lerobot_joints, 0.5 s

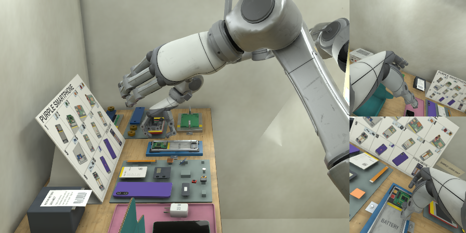R joints 38 72 -45 92 -118 45 -142, 648 -375 47, 4 13 -99, 100 -5 3, 29, tips 15 19 122, 16 82 124, 7 47 80, -11 44 71. L joints 43 64 -4 131 65 -84 104, 612 264 442, 33 -71 -62, -89 -45 5, 104, tips 9 10 133, 25 -112 135, 7 -113 135, -11 -113 131. Torso joints 721. Base. Camera 580 985 653, 1 -93 -36, -100 1 -4
{"right_j1.pos": 37.9, "right_j2.pos": 72.2, "right_j3.pos": -45.3, "right_j4.pos": 92.2, "right_j5.pos": -117.8, "right_j6.pos": 44.8, "right_j7.pos": -141.9, "right_grip.pos": 28, "right_thumb_x.pos": 14.5, "right_thumb_y.pos": 19.1, "right_thumb_z.pos": 122.2, "right_index_x.pos": 16.4, "right_index_y.pos": 82.1, "right_index_z.pos": 123.6, "right_middle_x.pos": 6.8, "right_middle_y.pos": 46.8, "right_middle_z.pos": 80.4, "right_ring_x.pos": -10.7, "right_ring_y.pos": 43.7, "right_ring_z.pos": 71.4, "left_j1.pos": 43.5, "left_j2.pos": 64.4, "left_j3.pos": -3.8, "left_j4.pos": 131.1, "left_j5.pos": 64.6, "left_j6.pos": -84.4, "left_j7.pos": 103.5, "left_grip.pos": 100, "left_thumb_x.pos": 8.8, "left_thumb_y.pos": 9.9, "left_thumb_z.pos": 133.1, "left_index_x.pos": 24.9, "left_index_y.pos": -112.5, "left_index_z.pos": 134.8, "left_middle_x.pos": 6.5, "left_middle_y.pos": -112.5, "left_middle_z.pos": 135.3, "left_ring_x.pos": -11.4, "left_ring_y.pos": -113.3, "left_ring_z.pos": 131.3, "t1.pos": 720.9, "forward.pos": 0.0, "left.pos": 0.0, "turn_left.pos": 0.0}

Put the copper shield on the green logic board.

{"right_j1.pos": 31.5, "right_j2.pos": 69.7, "right_j3.pos": -39.4, "right_j4.pos": 111.7, "right_j5.pos": -147.8, "right_j6.pos": 50.5, "right_j7.pos": -118.0, "right_grip.pos": 12, "right_thumb_x.pos": 16.4, "right_thumb_y.pos": 28.7, "right_thumb_z.pos": 122.3, "right_index_x.pos": 18.2, "right_index_y.pos": 70.1, "right_index_z.pos": 123.6, "right_middle_x.pos": 6.8, "right_middle_y.pos": 46.8, "right_middle_z.pos": 79.9, "right_ring_x.pos": -10.7, "right_ring_y.pos": 43.6, "right_ring_z.pos": 71.2, "left_j1.pos": 43.5, "left_j2.pos": 64.3, "left_j3.pos": -3.8, "left_j4.pos": 131.0, "left_j5.pos": 64.6, "left_j6.pos": -84.3, "left_j7.pos": 103.5, "left_grip.pos": 100, "left_thumb_x.pos": 8.8, "left_thumb_y.pos": 9.9, "left_thumb_z.pos": 133.1, "left_index_x.pos": 24.9, "left_index_y.pos": -112.5, "left_index_z.pos": 134.8, "left_middle_x.pos": 6.5, "left_middle_y.pos": -112.5, "left_middle_z.pos": 135.3, "left_ring_x.pos": -11.4, "left_ring_y.pos": -113.3, "left_ring_z.pos": 131.3, "t1.pos": 720.9, "forward.pos": -0.1, "left.pos": 0.0, "turn_left.pos": 0.0}
